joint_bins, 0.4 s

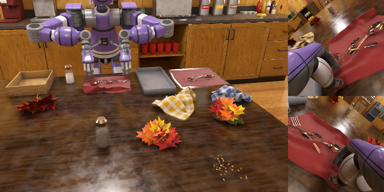R joints 114 46 -96 134 37 -85 92, 462 -95 787, 1 1 -100, 100 1 1, 30, tips 15 24 124, 21 70 125, 4 70 125, -13 70 122. L joints 114 47 -95 132 37 -83 90, 473 103 787, 1 -1 -100, -100 0 -1, 30, tips 15 -24 125, 21 -70 126, 4 -70 125, -12 -71 122. Torso joints 293. Base. Camera 1770 -12 1258, -88 16 -44, 18 98 0

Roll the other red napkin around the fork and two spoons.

120 129 124 125 118 132 129 82 128 128 128 128 128 128 128 128 128 128 128 128 120 128 124 125 118 132 130 81 128 128 128 128 128 128 128 128 128 128 128 128 128 128 128 128
